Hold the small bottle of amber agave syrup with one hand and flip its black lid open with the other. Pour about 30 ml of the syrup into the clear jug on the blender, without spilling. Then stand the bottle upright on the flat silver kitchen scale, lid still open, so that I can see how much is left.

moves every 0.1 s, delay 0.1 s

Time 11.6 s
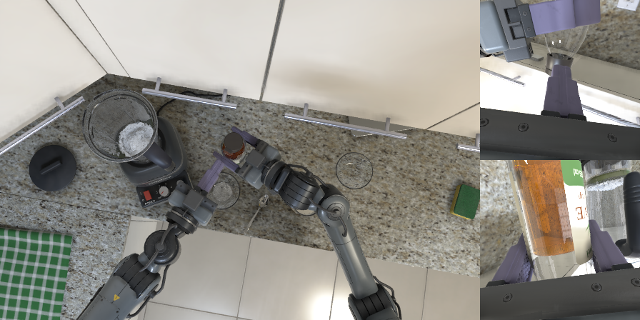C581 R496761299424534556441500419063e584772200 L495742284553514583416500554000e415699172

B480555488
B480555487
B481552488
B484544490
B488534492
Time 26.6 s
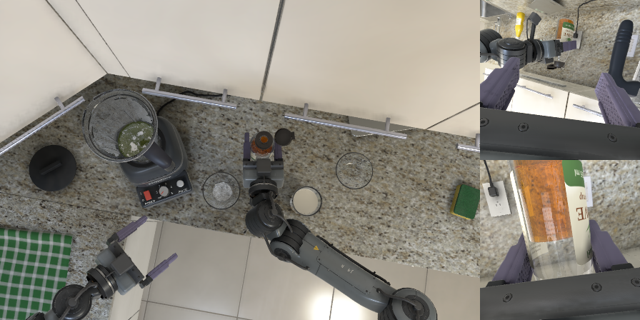C581 R520771307500534594400501500063e593738204 L463747245569544558436500577094e382684143

hold
R500499501
hold
hold
hold
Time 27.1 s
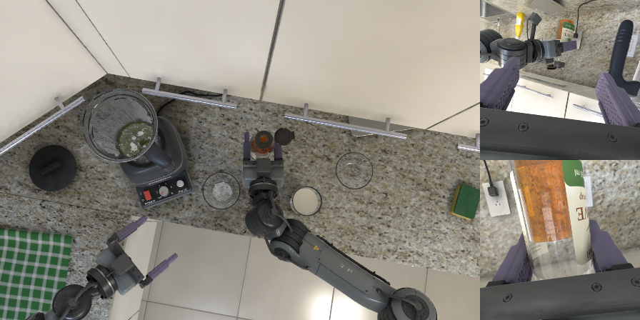C581 R520771307500534594400501500063e593738204 L463747245569544558436500577094e382684143

hold
hold
hold
hold
hold
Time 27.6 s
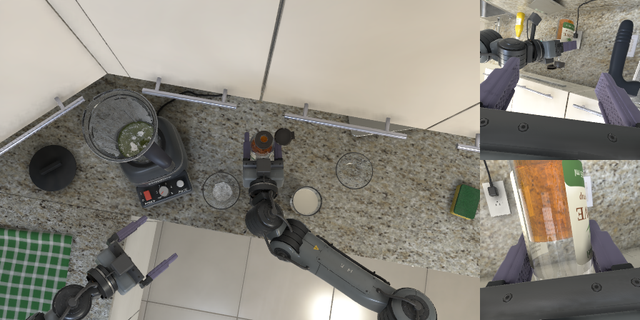C581 R520771307500534594400501500063e593738204 L463747245569544558436500577094e382684143

hold
hold
hold
hold
B501498500
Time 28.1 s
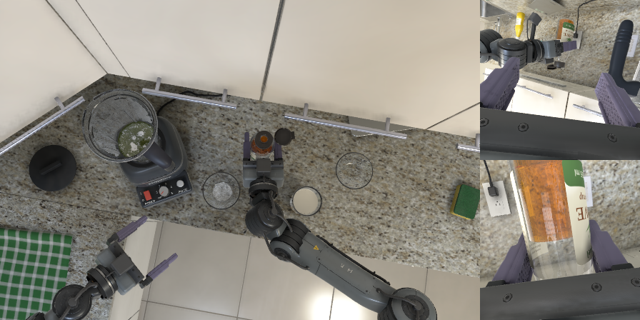C581 R520771307500534594400501500063e593738204 L463747245569544558436500577094e382684143

B503491500
R501498501 B508479499
B512467498
B516456497
B519448497
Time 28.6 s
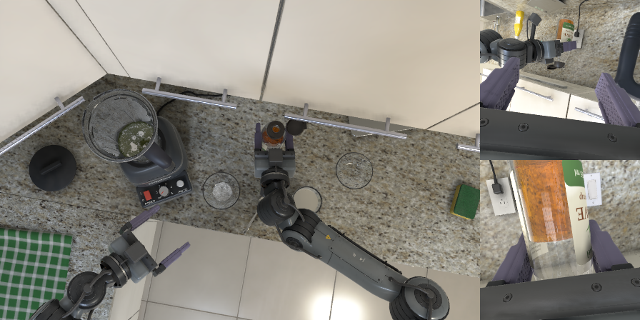C581 R530771314501534594400501500063e599738210 L472747252569544558436500577094e388684149

L501499501 B521444497
B522443496
B521445496
B519449497
B516457498
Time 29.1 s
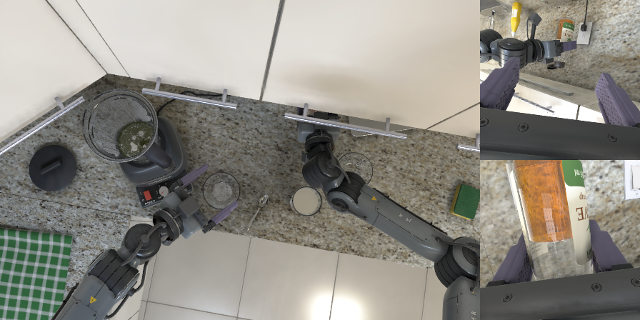C581 R557770336502534594400501501063e625738230 L498747275570544557437500578094e413684173

B512468498
B507480499
B503492500
hold
hold
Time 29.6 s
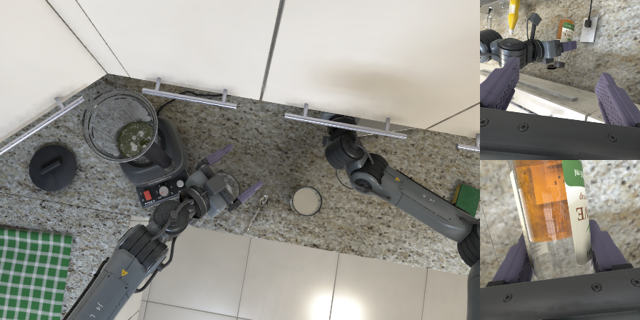C581 R567771345502534594400501502063e638738241 L509747284570544556437500578094e425684184

hold
hold
hold
hold
hold
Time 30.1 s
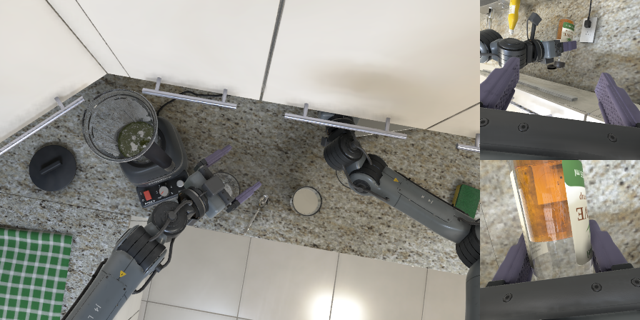C581 R567771345502534594400501502063e637738241 L509747284570544556437500578094e425684184

hold
hold
hold
hold
hold
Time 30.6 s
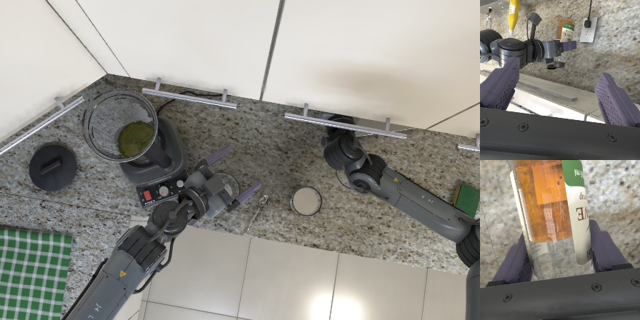C581 R567771345502534594400501502063e637738241 L509747284570544556437500578094e425684184

hold
hold
hold
hold
hold
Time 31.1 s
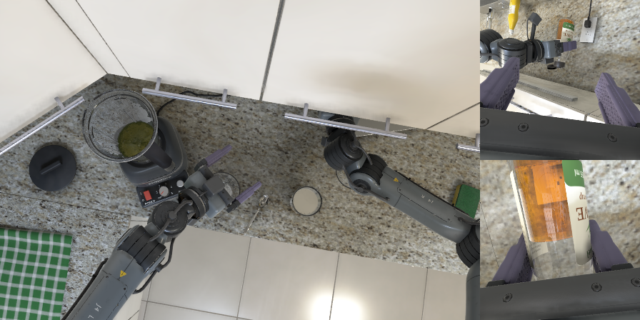C581 R567771345502534594400501502063e637738241 L509747284570544556437500578094e425684184

hold
hold
hold
hold
hold
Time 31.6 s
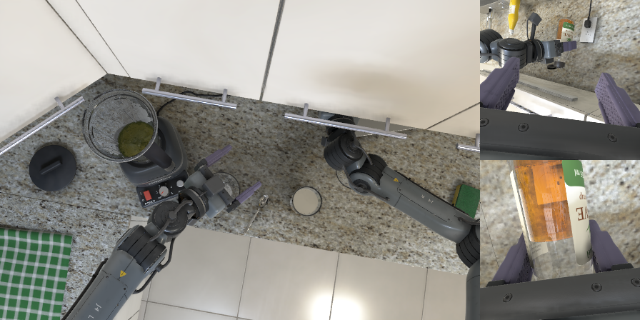C581 R567771345502534594400501502063e637738241 L509747284570544556437500578094e425684184

hold
hold
hold
hold
hold
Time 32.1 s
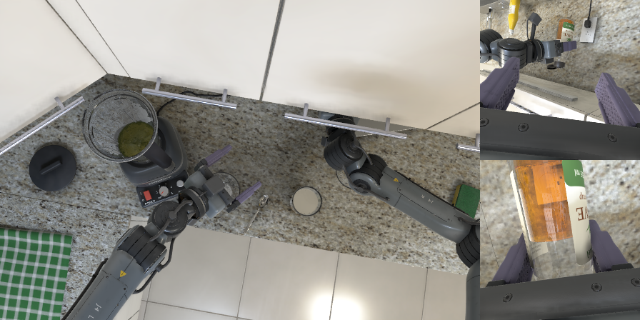C581 R567771345502534594400501502063e637738241 L509747284570544556437500578094e425684184

hold
hold
hold
hold
hold
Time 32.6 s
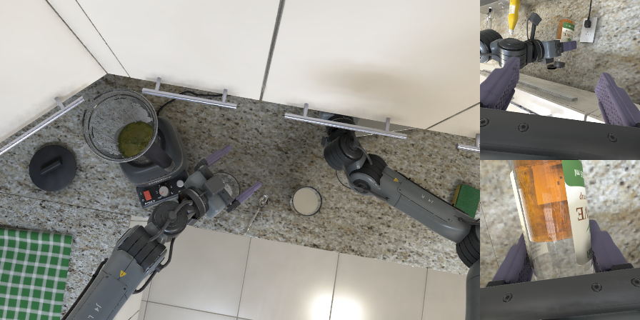C581 R567771345502534594400501502063e637738241 L509747284570544556437500578094e425684184

hold
hold
hold
hold
hold
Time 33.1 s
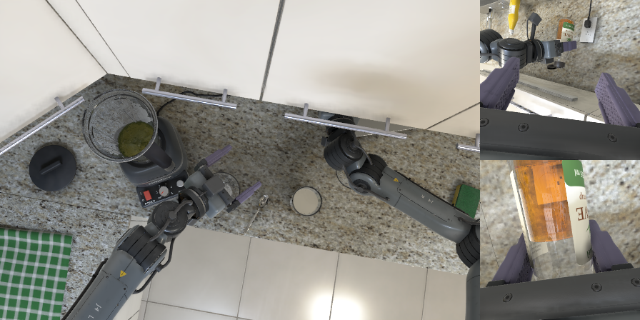C581 R567771345502534594400501502063e637738241 L509747284570544556437500578094e425684184

hold
hold
hold
hold
hold
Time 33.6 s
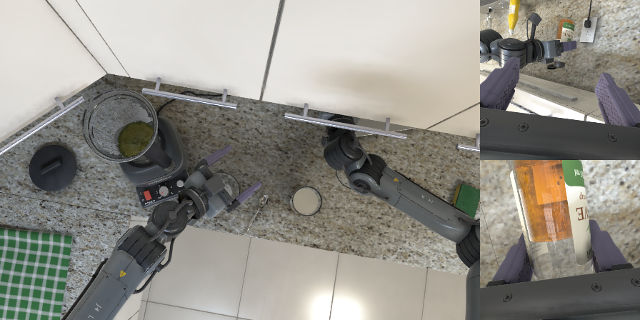C581 R567771345502534594400501502063e637738241 L509747284570544556437500578094e425684184

hold
hold
hold
hold
hold
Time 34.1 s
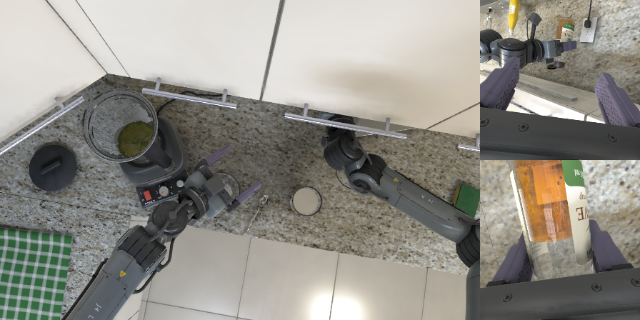C581 R567771345502534594400501502063e637738241 L509747284570544556437500578094e425684184

hold
hold
hold
R510505501
R522512503500501500500
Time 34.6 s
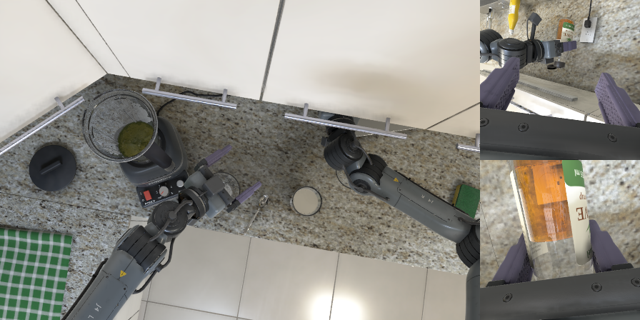C581 R567771345502534594400501502063e637738241 L509747284570544556437500578094e425684184

R534519504500501500500
R541524505500501500500
R545528506500501500500
R546530506500502500500e515499491
R544531506e511500493
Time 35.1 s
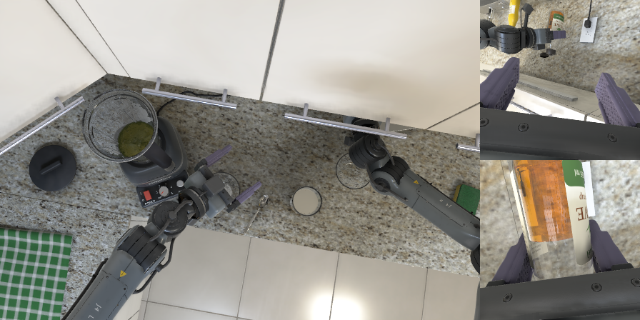C581 R588784347504534594400501504063e645739235 L509747284570544556437500578094e425684184

R543533506500501500500e507503493
R540536505500501500500e502507494
R537538504500502500500e496510495
R530539503e489513497
R522539502e484515498
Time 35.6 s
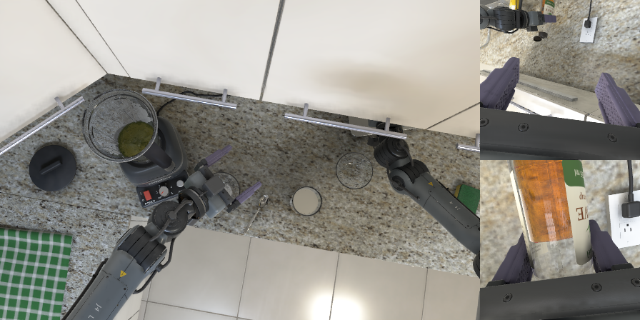C581 R610803350506533594400501507063e648741232 L509747284570544556437500578094e425684184

R513533501e482514499
R506524501e483511500
R502517501
R501514500
R500511499
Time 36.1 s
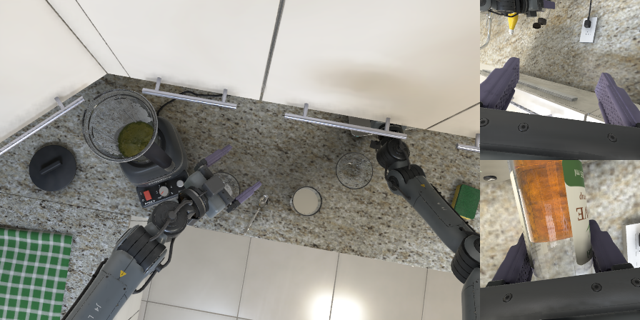C581 R615818351507533594400501507063e639748231 L509747284570544556437500578094e425684184

R500508500
hold
hold
hold
hold
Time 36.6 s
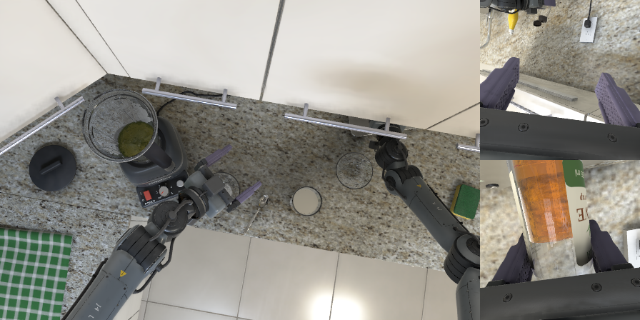C581 R616820351507533594400501507063e635750231 L509747284570544556437500578094e425684184

hold
R499503499499500500500
hold
hold
hold
